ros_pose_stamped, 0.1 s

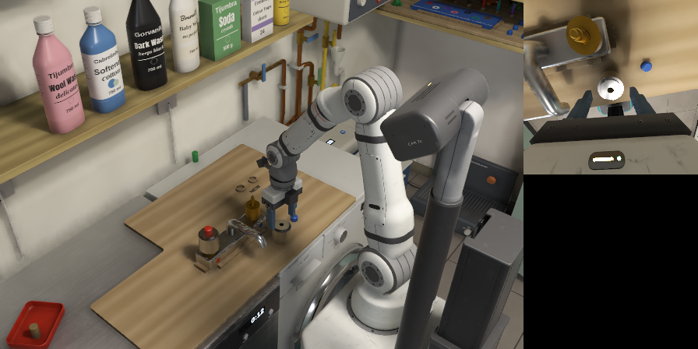R 417 -58 90, -1 0 -100, -11 -99 0, 69. Base. Camera -306 886 1147, 51 -61 -61, -77 -64 0
pose: {position: {x: 0.4173, y: -0.0576, z: 0.0898}, orientation: {x: -0.998, y: 0.056, z: 0.004, w: 0.000}}
gripper: {position: 0.0689}
base: {forward: 0.0000, left: 0.0000, turn_left: 0.000}

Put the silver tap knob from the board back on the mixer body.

pose: {position: {x: 0.4173, y: -0.0576, z: 0.0866}, orientation: {x: -0.998, y: 0.057, z: 0.004, w: 0.000}}
base: {forward: 0.0001, left: 0.0000, turn_left: 0.000}
